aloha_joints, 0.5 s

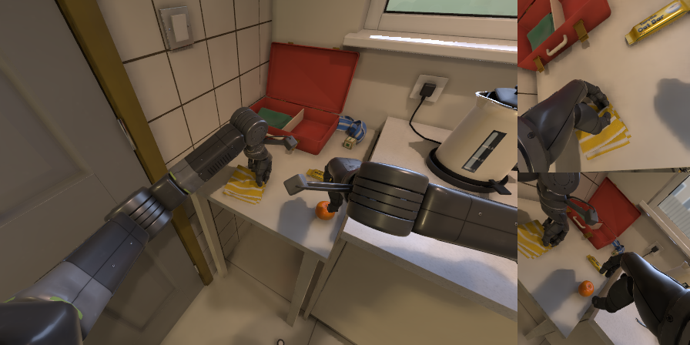R joints 83 30 -71 129 37 -103 80, 455 -58 983, 24 2 -97, 97 5 24, 49, tips 15 15 124, 24 79 125, 6 79 125, -10 40 66, -21 39 60. L joints 66 20 -47 79 44 -96 31, 575 128 861, -32 4 -95, -94 12 33, 12, tips 16 -38 121, 23 -65 124, 6 -65 123, -10 -40 62, -21 -40 56. Torso joints 244. Base. Head 13 38. Camera 120 20 1338, 71 18 -68, 23 -97 -2
[1.146, 0.354, -0.829, 1.378, 0.773, -1.683, 0.548, 0.12, 0.016, -0.038, 0.121, 0.023, -0.065, 0.124, 0.006, -0.065, 0.123, -0.010, -0.040, 0.062, -0.021, -0.040, 0.056, 1.442, 0.532, -1.248, 2.254, 0.642, -1.795, 1.391, 0.51, 0.015, 0.015, 0.124, 0.024, 0.079, 0.125, 0.006, 0.079, 0.125, -0.010, 0.040, 0.066, -0.021, 0.039, 0.060, 0.244, 0.000, 0.000, 0.000, 0.229, 0.663]

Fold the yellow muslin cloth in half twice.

[1.162, 0.330, -0.833, 1.311, 0.780, -1.678, 0.522, 0.00, 0.016, -0.046, 0.120, 0.023, -0.057, 0.124, 0.006, -0.057, 0.123, -0.010, -0.040, 0.058, -0.021, -0.041, 0.053, 1.442, 0.532, -1.248, 2.254, 0.642, -1.795, 1.392, 0.52, 0.015, 0.014, 0.124, 0.024, 0.078, 0.125, 0.006, 0.078, 0.125, -0.010, 0.040, 0.066, -0.021, 0.039, 0.060, 0.244, 0.000, 0.000, 0.000, 0.228, 0.666]
